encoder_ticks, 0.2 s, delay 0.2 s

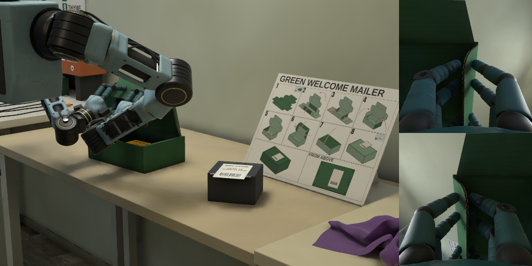R joints 66 22 -126 108 -53 -114 -65, 459 -70 197, 93 0 37, 37 0 -93, 12, tips 19 -16 131, 19 12 130, -19 10 130, -19 -16 132. L joints 66 22 -126 108 -53 -114 -65, 459 68 197, 93 0 36, -36 1 93, 14, tips 19 16 131, 19 -14 131, -19 -14 131, -19 16 132. Torso joints 723. Base. Camera -772 -1395 524, 71 66 -23, 68 -74 -1
2794,2297,611,3279,1441,750,1310,12,19,-16,131,19,12,130,-19,10,130,-19,-16,132,2796,2296,610,3282,1445,750,1314,14,19,16,131,19,-14,131,-19,-14,131,-19,16,132,723,0,0,2048

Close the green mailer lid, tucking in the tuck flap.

2787,2297,610,3268,1429,754,1314,0,19,-10,130,19,8,129,-19,6,129,-19,-6,128,2789,2297,610,3267,1436,754,1314,8,19,11,130,19,-15,131,-19,-14,131,-19,10,130,723,0,0,2048
